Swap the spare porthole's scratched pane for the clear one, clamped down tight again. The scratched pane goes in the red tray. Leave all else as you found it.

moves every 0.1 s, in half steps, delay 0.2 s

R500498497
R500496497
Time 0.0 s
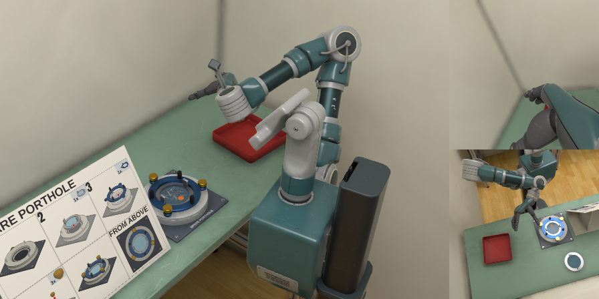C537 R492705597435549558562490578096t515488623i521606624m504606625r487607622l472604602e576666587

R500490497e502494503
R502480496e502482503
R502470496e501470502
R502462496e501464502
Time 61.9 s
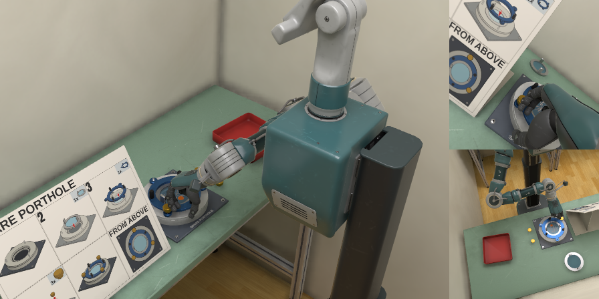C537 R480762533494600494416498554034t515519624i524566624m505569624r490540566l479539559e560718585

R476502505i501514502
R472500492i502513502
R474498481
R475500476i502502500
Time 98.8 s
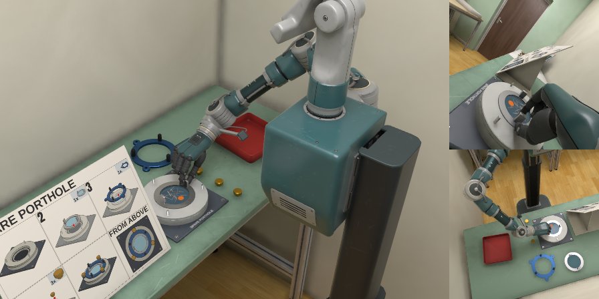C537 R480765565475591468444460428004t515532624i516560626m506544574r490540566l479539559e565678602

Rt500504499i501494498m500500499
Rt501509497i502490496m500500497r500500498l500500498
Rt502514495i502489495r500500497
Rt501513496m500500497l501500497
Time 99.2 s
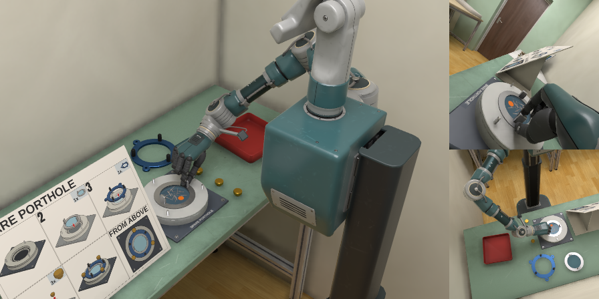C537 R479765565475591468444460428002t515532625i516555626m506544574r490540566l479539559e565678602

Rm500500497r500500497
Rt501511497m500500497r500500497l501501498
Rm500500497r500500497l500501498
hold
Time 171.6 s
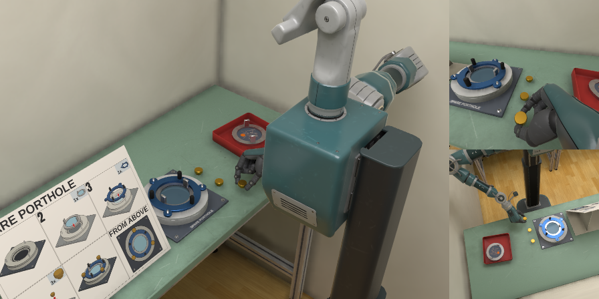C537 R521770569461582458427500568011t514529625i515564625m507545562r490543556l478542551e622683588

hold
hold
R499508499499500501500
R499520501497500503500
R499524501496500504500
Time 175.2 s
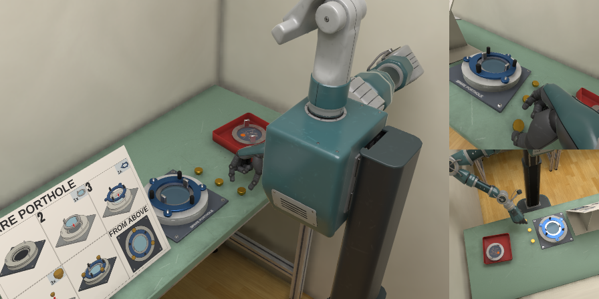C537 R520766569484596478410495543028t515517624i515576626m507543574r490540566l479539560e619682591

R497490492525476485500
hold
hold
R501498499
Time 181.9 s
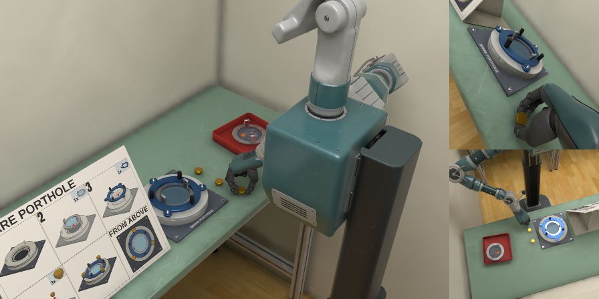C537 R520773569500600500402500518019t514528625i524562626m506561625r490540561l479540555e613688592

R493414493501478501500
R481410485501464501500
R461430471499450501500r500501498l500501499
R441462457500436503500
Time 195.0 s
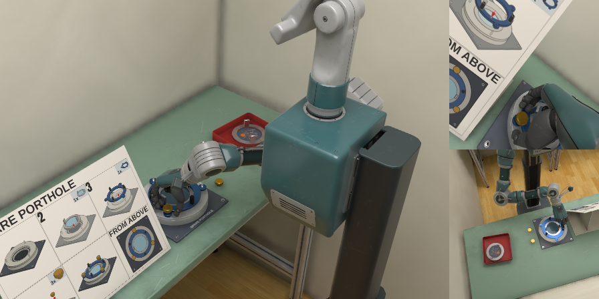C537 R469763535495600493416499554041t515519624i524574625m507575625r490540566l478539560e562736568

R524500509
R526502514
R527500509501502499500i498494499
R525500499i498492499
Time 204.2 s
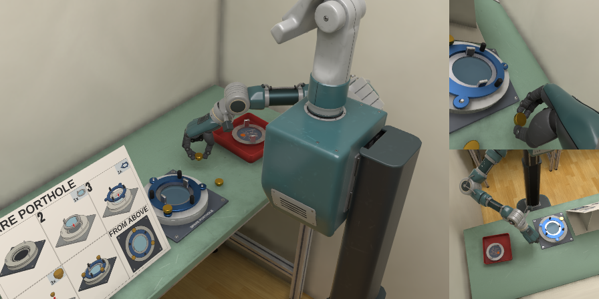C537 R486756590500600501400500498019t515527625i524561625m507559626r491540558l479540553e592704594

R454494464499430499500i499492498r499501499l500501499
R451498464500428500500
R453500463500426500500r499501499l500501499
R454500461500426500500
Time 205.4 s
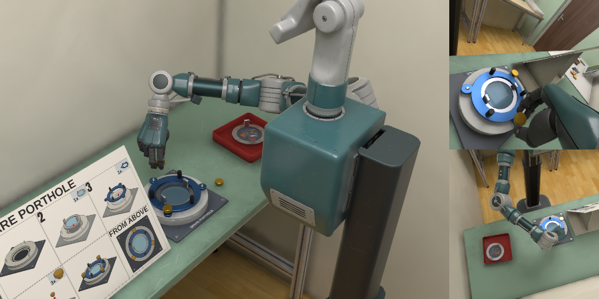C537 R459753571500600500490500401018t515528624i524562626m506559625r490543555l478542551e541705587

R493530493
R498524496501496501500
R501514499501500501500i498491497
hold
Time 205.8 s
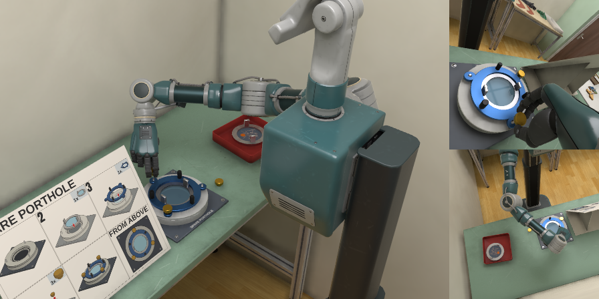C537 R456758568500600500510500400018t515528624i524562626m506559625r490543555l478542551e529703581

hold
hold
R501502496
R500506494
R500510494
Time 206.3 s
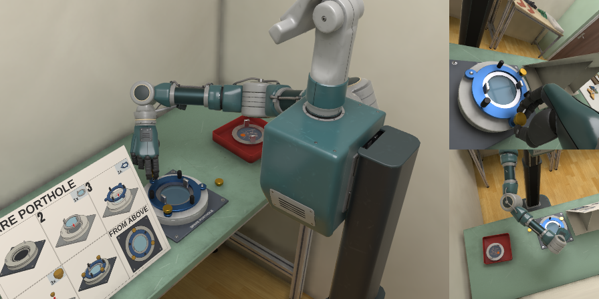C537 R456760568500600501510501400018t515528624i524562626m506559625r490543555l478542551e529704580

R501510496
R503508497
R501504499500506500500i498491497m500494498e500496503
R501502496500528500500e523504514
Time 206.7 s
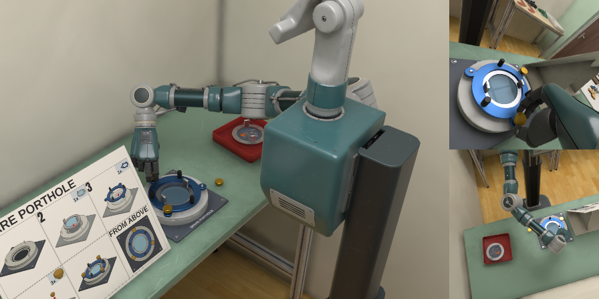C537 R456762568500600501510501400018t515527625i524561626m506559625r490543555l478542551e529705580

R501500496500554500500
R503500497499578501500
R503500497499594501500
R503500497500600500500
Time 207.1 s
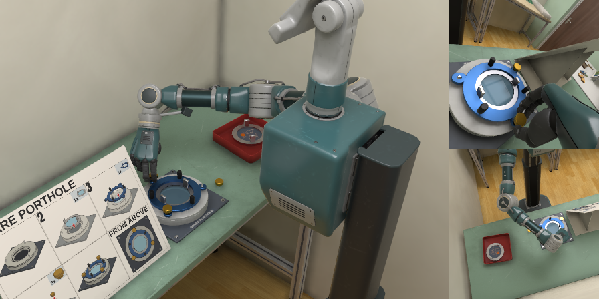C537 R456762568500600501477501403018t514527625i524561625m506559626r490543555l478542551e538708584

R503502497500600500500
R504502496499598501500e572514517
R506502494499598501500e561522503
R506502494499598501500t505516495e545542482
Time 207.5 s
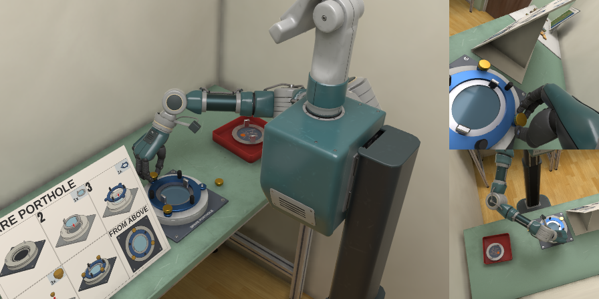C537 R456763568501600500420501441018t513527624i524561625m506559626r490543555l478542551e555712588

R506504494500600500500e528552468
R504504493500600500500t507515496
R504504493500600500500
R504504493500592500500
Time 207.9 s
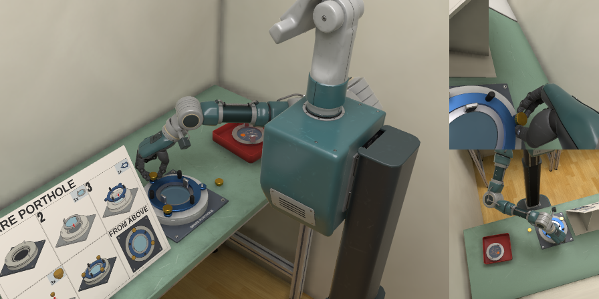C537 R456763568500600500400500506018t513529624i524562626m506561626r490543555l478542551e561721584

R503504491501578499500
R503500491501548499500t505514496i498489496
R503494491
R503494491
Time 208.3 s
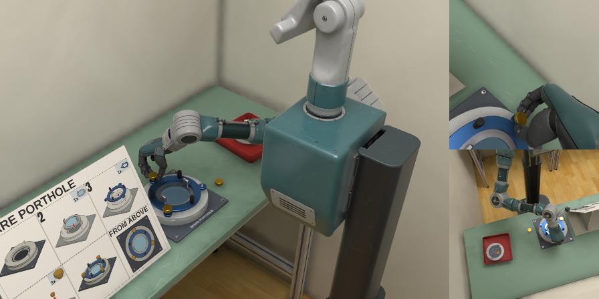C537 R456762568499600500416499554018t514529624i524562626m506561626r490543555l478542551e558728577

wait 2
Rt502507498i498493498m500495498
Rt500501500i500499500m500499500
Rt500499500i500501500m500501500
Rt500498500i500501500m500501500
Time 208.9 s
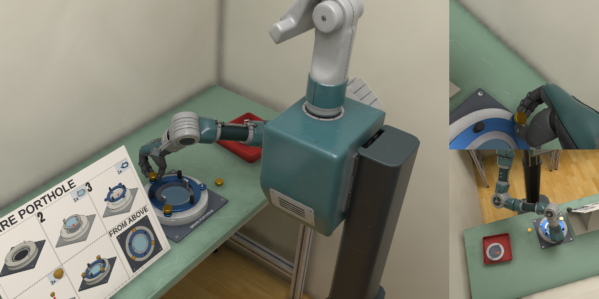C537 R456762568500600501418500557019t515529624i524564626m506561626r490543555l478542551e557729575

Rt500497500i500501499m500501499
Rt500497500i500501499m500501499
Rt500493500i500507499m500509498r500499502l500499501
R498498496t500492500i499509500m500513498r500498506l501498506
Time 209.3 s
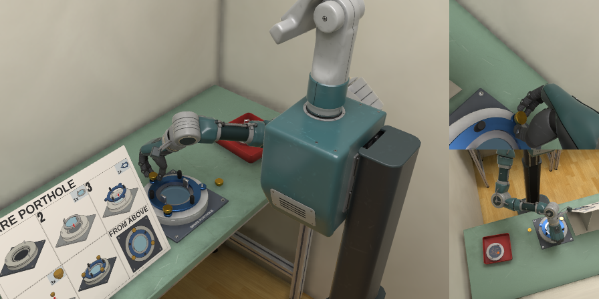C537 R457762568500600500418500557024t515527624i524567626m506565627r490543555l478542551e556729575

Rt500495500i499506500m501511498r500499504l500499504
Rm501503500r500497504l500499503
R506500494m500498501r500498504l500500502
R515500487
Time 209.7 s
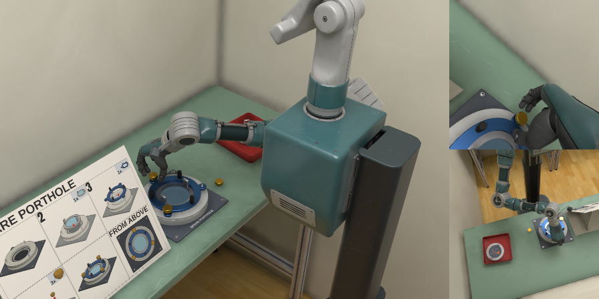C537 R456762567500600500417500556041t515520624i524574626m506577625r490542560l478540555e556729575

R524500487l501500502
R527500501r500500502
R527500512m500497499l500500502
R529502514i499495499r500501502l500500502
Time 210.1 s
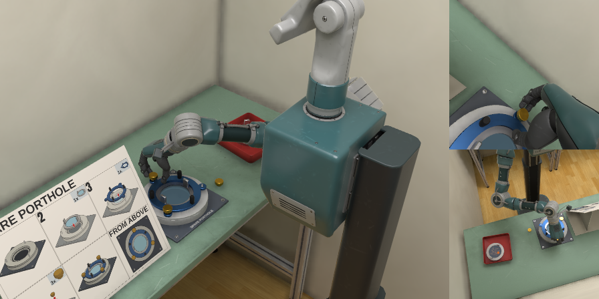C537 R459762566500600500417500556042t515519624i524576626m506577626r490540564l478540557e558729575

R528502505i498491499
R525502494i498488499
R519502483i499486499
R511500471i500486499
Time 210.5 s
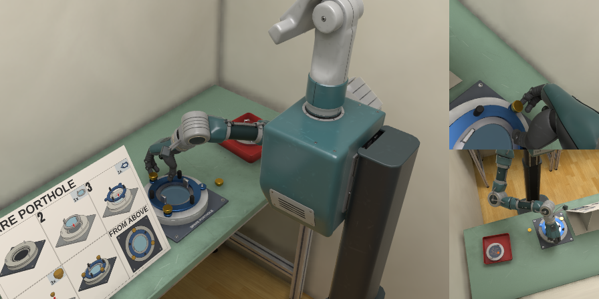C537 R464762569500600501418499557044t515519624i524583626m506574625r490540566l478540560e564729577

R499500463i501488498
R491500458i501493499
R484502465i502500500e479504493
R478502471i501505501m501501500e476502493
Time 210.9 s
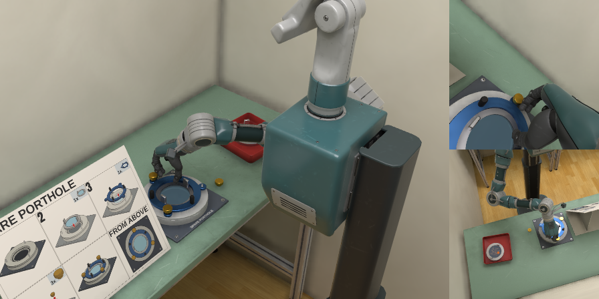C537 R466762565500600500418499557036t515519624i523566624m506574625r490540566l478540560e564730575

R472502471i501507501m501504501
R467502477i500506501m502509502
R469506489i500504501m502512504
R476506505m502513504
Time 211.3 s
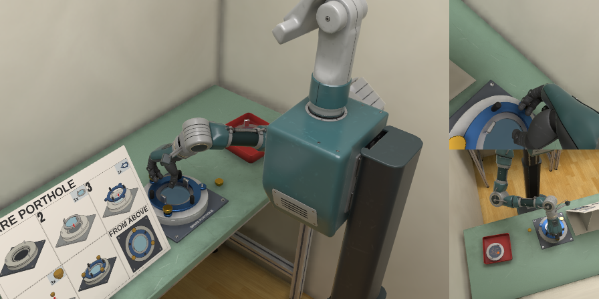C537 R462761559499600501418499557034t515520624i524572625m505566622r490540566l478540560e558731573

R488504516m502512504
R495498523m501507501
R503498525m500503500
R509498528m499500500
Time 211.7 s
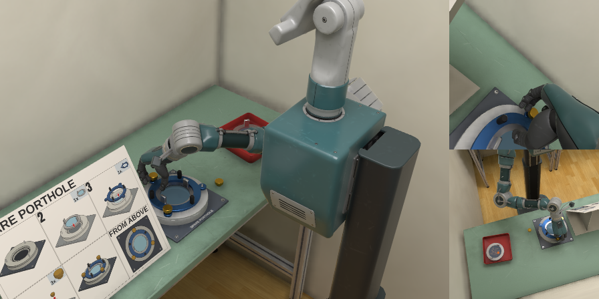C537 R457762560500600500417500556042t515520624i524574626m508579627r490540566l478540560e556730573

R515500525m498497500
R520500522m498495499
R524500518m499494499
R527500515i498495499m499495499
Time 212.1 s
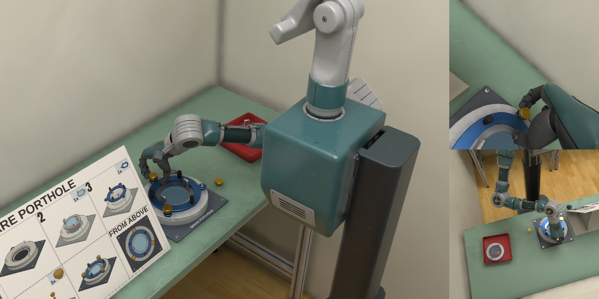C537 R459762565500600500417500556044t515519624i525576626m507581627r490540566l478540560e558730575

R528500505i497491499m500497499
R524500492i497489498
R518500481i499488499
R509500470i500488498
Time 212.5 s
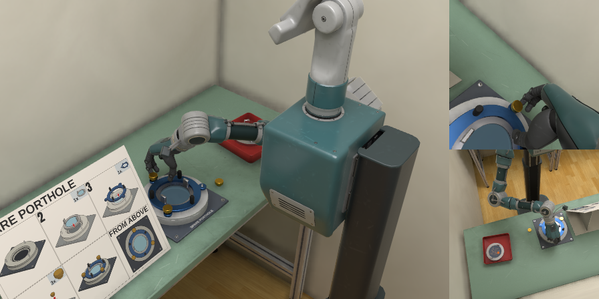C537 R463762569500600500417499556044t515519624i524582626m506575626r490540566l478540560e563729577

R502500463i501490499
R491500458
R482500458
R478500468i501503501e474502492
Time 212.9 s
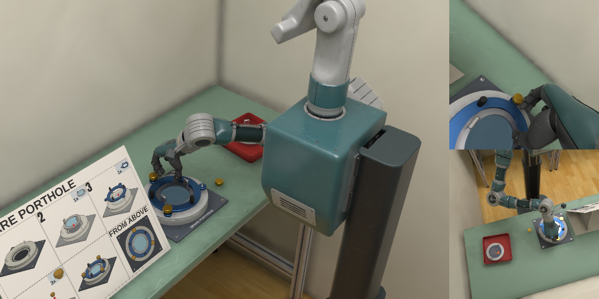C537 R466762565500600500418500557037t515519624i522568624m506574625r490540566l478540560e564731575

R472500468i501505501
R465502475i501506501m503507502
R467504488m502511503
R476506502i500502500m502513504
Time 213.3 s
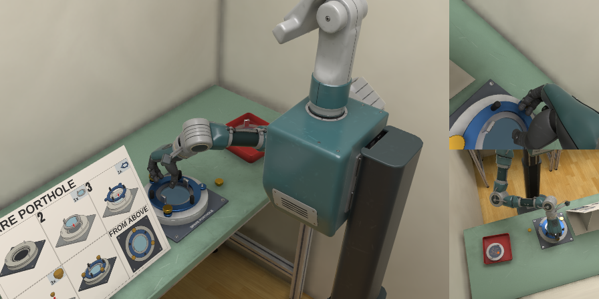C537 R463761560500600501418499557034t515520624i524571625m505566622r490540566l478540560e558731573

R486506514m501513504
R493500521
R502496524
R510498527m499500500
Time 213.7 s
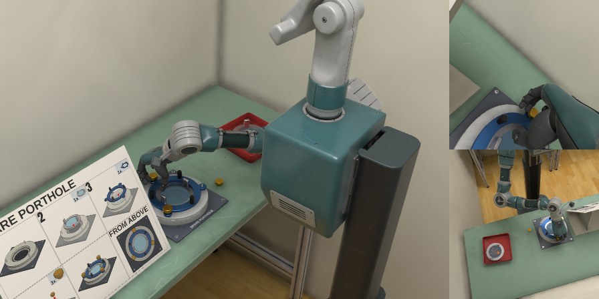C537 R457763560500600500417500556042t515520624i524574625m508579626r490540566l478540560e556731573

R516500527m499497499
R520500522m499495499
R523498519m499494499
R527500515m499495499
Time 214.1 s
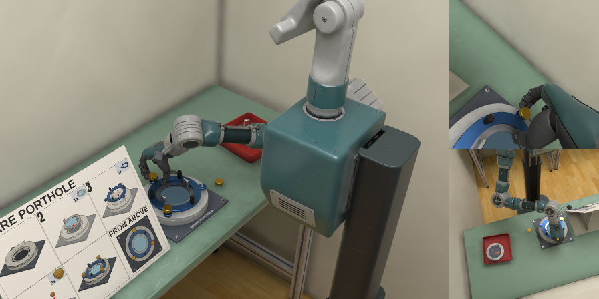C537 R459762566500600500417500556044t515519624i525577625m507581627r490540566l478540560e559729575

R528500505i497492499
R525500491i497489499
R519500480i498488499
R509500470i500488499
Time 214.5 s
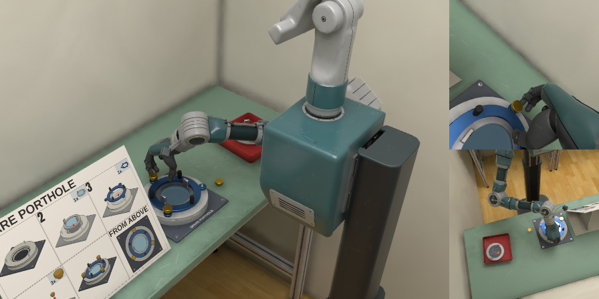C537 R464762569500600500418500557044t515519624i523581626m506575625r490540566l478540560e564729577

R501500465
R489500459i501494499
R482500461i502500500
R477502467i502504501e474502492
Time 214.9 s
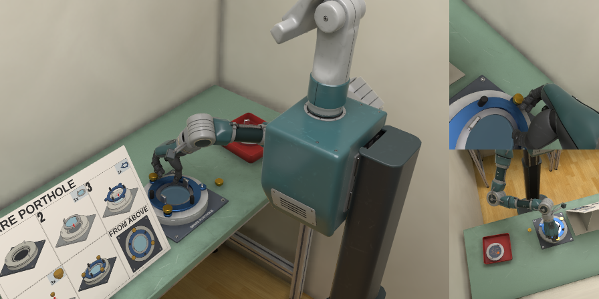C537 R466762565500600501418500557037t515519624i522567624m506575625r490540566l478540560e564731575

R472502468i502505501
R465502472i501506501
R466506484m502510503
R473506499i500503500m503513504
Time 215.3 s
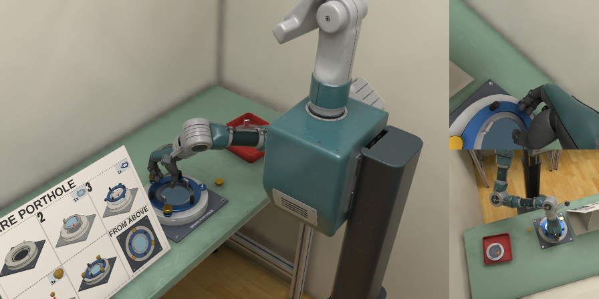C537 R463762560500600501418499557033t515520624i524570625m504565622r490540566l478540560e558731573

R485506513m503514504
R495502523m502511503
R503498525
R509498525
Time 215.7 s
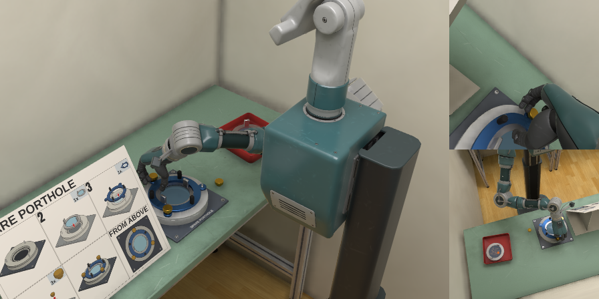C537 R457763560500600500417500556042t515520624i524574625m508578626r490540566l478540560e556731573

R505500524m499498499
R490500519m498496499
R483500514m498494498
R486500506m499495499
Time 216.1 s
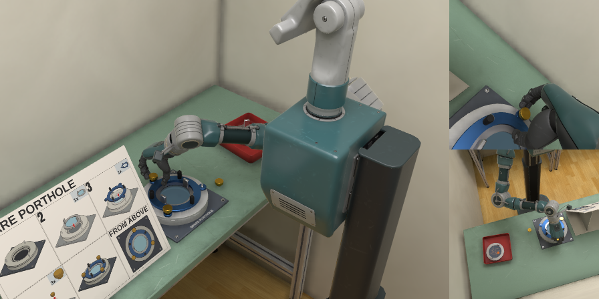C537 R458763565500600500417500556044t515519624i524575625m508581627r490540566l478540560e558730575

R496500499
hold
hold
hold
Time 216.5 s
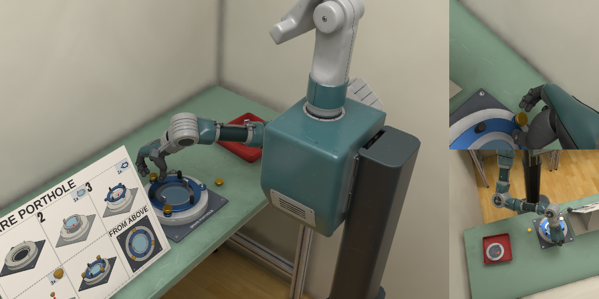C537 R456763568500600500417500556040t515519624i524574625m507575625r490540566l478540560e556729575

R511498491
R524496487500502500500
R530496495
R527498509
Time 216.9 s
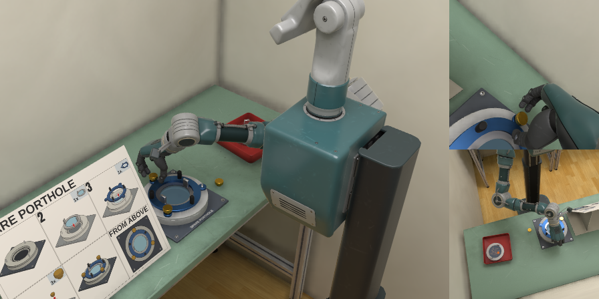C537 R457763567500600500417500556040t515519624i524574625m507575625r490540566l478540560e558729575

R527500515
R529500511i498493500m500498500
R527502498i497490500m500499500
R521502487i498489499
